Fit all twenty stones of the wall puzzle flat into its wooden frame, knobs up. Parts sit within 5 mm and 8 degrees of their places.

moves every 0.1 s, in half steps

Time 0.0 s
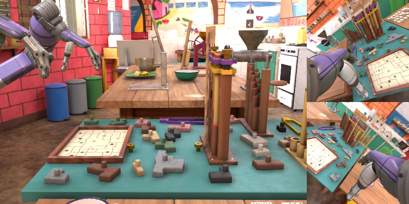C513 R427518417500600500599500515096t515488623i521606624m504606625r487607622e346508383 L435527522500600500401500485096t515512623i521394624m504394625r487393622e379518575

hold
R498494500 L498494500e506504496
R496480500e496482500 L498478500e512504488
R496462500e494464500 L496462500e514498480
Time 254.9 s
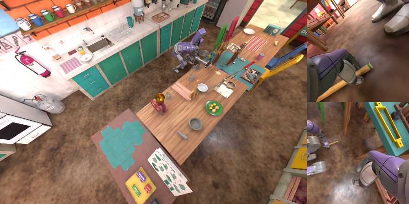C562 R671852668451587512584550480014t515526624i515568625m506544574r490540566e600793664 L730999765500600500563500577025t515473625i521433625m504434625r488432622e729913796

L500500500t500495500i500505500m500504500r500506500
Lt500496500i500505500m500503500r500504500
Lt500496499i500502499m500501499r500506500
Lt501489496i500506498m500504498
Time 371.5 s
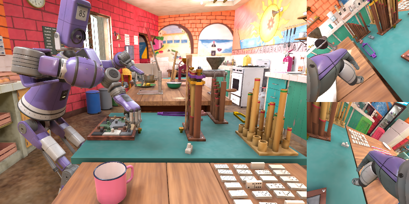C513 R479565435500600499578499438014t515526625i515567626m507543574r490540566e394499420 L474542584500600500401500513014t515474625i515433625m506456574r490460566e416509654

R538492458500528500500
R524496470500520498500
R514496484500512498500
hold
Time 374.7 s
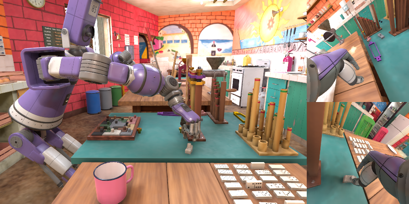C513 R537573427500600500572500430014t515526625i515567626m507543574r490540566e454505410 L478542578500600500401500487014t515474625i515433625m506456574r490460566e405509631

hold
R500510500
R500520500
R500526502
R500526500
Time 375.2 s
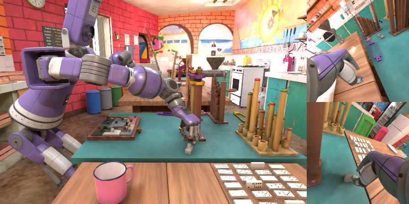C513 R537577427500600500572500431014t515526625i515567626m507543574r490540566e454507411 L478542578500600500401500487014t515474625i515433625m506456574r490460566e405509631

R500524500
R500518500e502500504
Re504498504
hold
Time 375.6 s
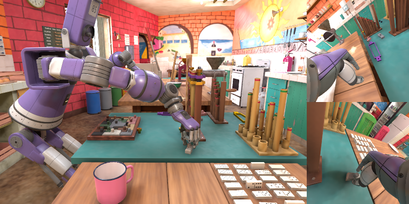C513 R537581427500600500572500431014t515526625i515567626m507543574r490540566e454508412 L478542578500600500401500487014t515474625i515433625m506456574r490460566e405509631

hold
Rt500505500i500496500
Rt499507500i500494500
Ri500494500
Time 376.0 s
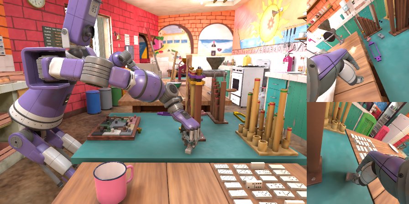C513 R537581427500600500572500430007t515531625i515563626m507543574r490540566e454508412 L478542578500600500401500487014t515474625i515433625m506456574r490460566e405509631

Rt500506500i501494500
Rt500506500i501494500
Rt500506500i501494500
Rt500505498i500495498
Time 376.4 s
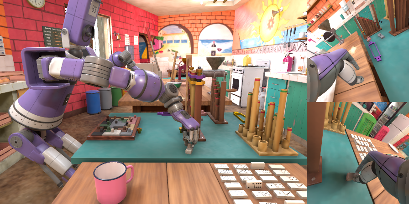C513 R537580427500600500572500430002t515534626i516560627m507543574r490540566e454508412 L478542578500600500401500487014t515474625i515433625m506456574r490460566e405509631

R500502500t501509496i501491496m500500498r500500498
Rt502514494i502486494m500500497r500500497
Ri502487495
Rm500500497r500500497
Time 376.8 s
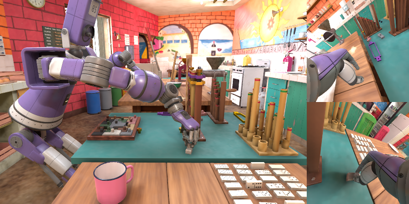C513 R537581427500600500572500431001t515535624i516559625m507543571r490540563e454508412 L478542578500600500401500487014t515474625i515433625m506456574r490460566e405509631

Rm500500497r500500497
Rt502513496m500500497
Rm500500497r500500497
hold
R500494500m500500497r500501497
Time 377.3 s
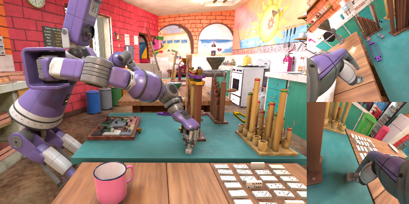C513 R537581427500600500572500431001t515535624i516559625m507544567r490540559e454508412 L478542578500600500401500487014t515474625i515433625m506456574r490460566e405509631

R500474500
R498450502500496500500m500500497r500501498
R484434510500482500500
R464434518500466500500
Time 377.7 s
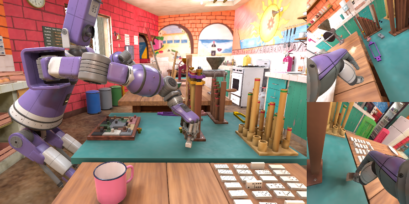C513 R536572428500600500576500434002t515535624i516559625m507544564r490541557e452504409 L479542578500600500401500487014t515474625i515433625m506456574r490460566e405509631

R448454528500448500500m500501499r500501499e442470442
R438482534500438500500e440484444
R434498538502432502500e436494446
R434502538502432502500e440500454
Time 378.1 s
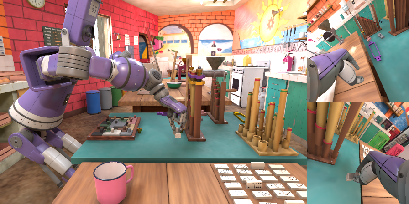C513 R523566434500600500596500471002t515535624i516559625m507545563r490542556e440500397 L478542578500600500401500487014t515474625i515433625m506456574r490460566e405509631

R434500538502430500500e440500458
R432500538500432500500
R434500538500434502500
R434500538502432502500
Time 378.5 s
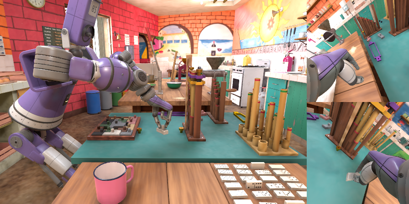C513 R511566441501600499599500515002t515535624i516559625m507545563r490542556e429501389 L478542578500600500401500487014t515474625i515433625m506456574r490460566e405509631

R434502536502432502500
R434502538502432500500
R434500538500432500500e478500490
R434500540500430502500e484498492
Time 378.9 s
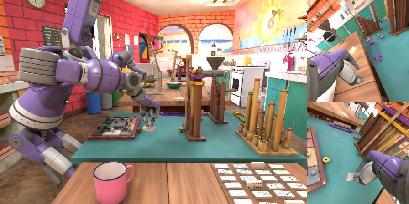C513 R495566449501600499576500565002t515535624i516559625m507545563r490542556e422502386 L478542578500600500401500487014t515474625i515433625m506456574r490460566e405509631

R434500538500432502500e494502498
R432502538502432502500e496506498
R434500538502432502500e502504500
R432502538500432502500
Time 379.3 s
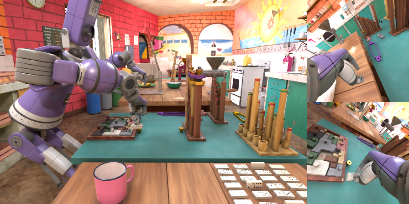C513 R480566457501600500536500593002t515535624i516559625m507545563r490542556e420502385 L478542578500600500401500487014t515474625i515433625m506456574r490460566e405509631

R432502538500430502500
R434502538500432502500
R434500540500432502500
R434500538500432502500e538496518
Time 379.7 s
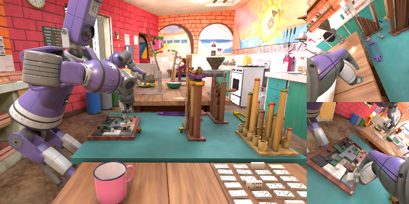C513 R468566464501600500493500600002t515535624i516559625m507545563r490542556e425503387 L478542578500600500401500487014t515474625i515433625m506456574r490460566e405509631

R434500538500432502500e542490520
R436500538500434502500
R434500538500432502500
R434500536500432500500
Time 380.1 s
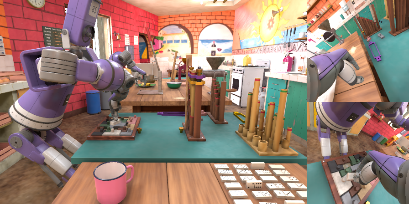C513 R452566472500600500441500581002t515535624i516559625m507545563r490542556e434502392 L478542578500600500401500487014t515474625i515433625m506456574r490460566e405509631

R438502534500438500500
R446504530500446500500e550500540
R460512524500458502500e544502538
R474520516500472502500e532504528
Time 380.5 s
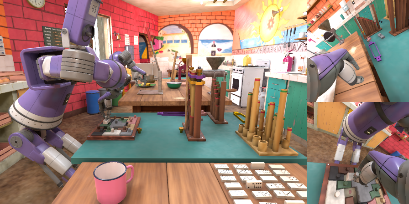C513 R440567478500600500414500551002t515535624i516559625m507545563r490542556e445503400 L478542578500600500401500487014t515474625i515433625m506456574r490460566e405508631

R486516508
R496504502
R500500500500500500500
hold
hold
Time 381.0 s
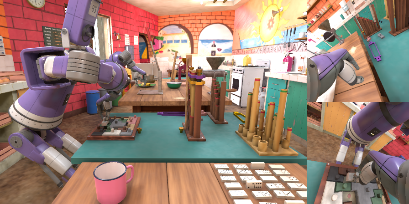C513 R439570479500600500411500546002t515535624i516559625m507545563r490542556e447503403 L478542578500600500401500487014t515474625i515433625m506456574r490460566e405509631

R500500500502500502500
R500504500504500504500
R500518500502500504500
R500528500
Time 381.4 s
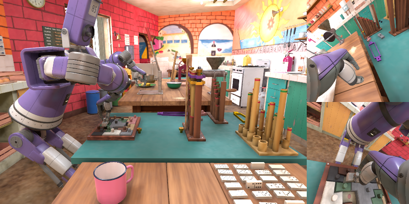C513 R439570479498600502411498546002t515535624i516559625m507545563r490542556e447505402 L478542578500600500401500487014t515474625i515433625m506456574r490460566e405509631

R498522500
hold
hold
hold
hold
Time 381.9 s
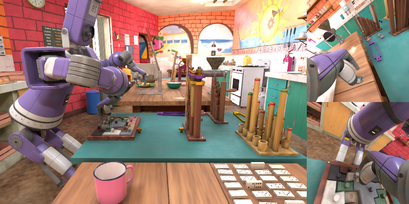C513 R438574479498600501411497546002t515535624i516559625m507545563r490542556e447507403 L478542578500600500401500487014t515474625i515433625m506456574r490460566e405509631

R500504500
R500508500
R500512500
R500512500
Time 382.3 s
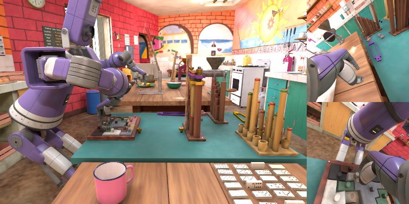C513 R438576479497600501411497546002t515535624i516559625m507545563r490542556e447508403 L478542578500600500401500487014t515474625i515433625m506456574r490460566e405509631

R500512500
R500510500
R500510500
R500512500
